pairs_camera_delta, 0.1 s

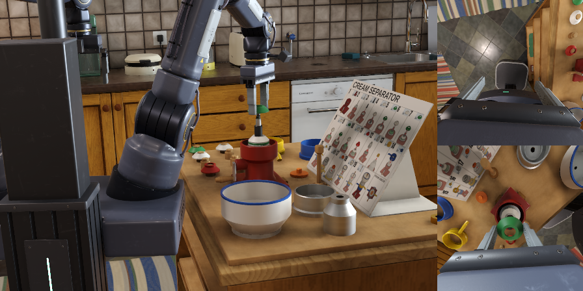R 109 -102 1573, 4 97 25, -54 23 -81, 55. L -370 -180 1581, 3 97 26, 100 -3 -2, 110. Base. Camera 1328, -4 -97 -26

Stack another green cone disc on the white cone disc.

R: position x=+0 y=+24 z=+7 grip=-5 | L: position x=+0 y=+0 z=+0 rotation rx=+0.1 ry=+0.0 rz=+0.0 | base forward=+0 left=+0 turn_left=+0.0
